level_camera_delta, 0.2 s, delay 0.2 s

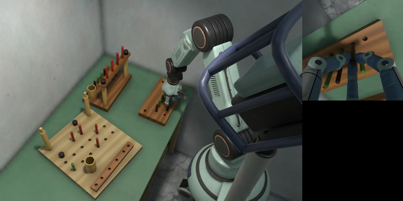R 170 1100 868, 0 100 0, -99 0 -12, 6, tips 0 -12 146, 10 6 146, -8 4 146. Camera 1207, 6 78 62, 100 -7 0

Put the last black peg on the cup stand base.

R499510500500500500494t500514492i482489488m519489487
